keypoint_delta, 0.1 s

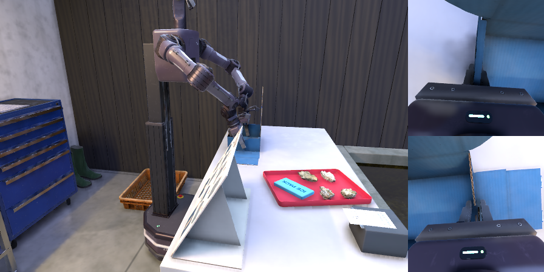R 210 505 1357, 41 91 -10, -22 0 -98, 21. L 273 520 1610, 22 98 -5, -22 0 -98, 9. Base. Camera 1342, -1 31 95, 100 2 0

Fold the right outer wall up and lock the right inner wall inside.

R500500500 L500501500502499509498499491 B500500500
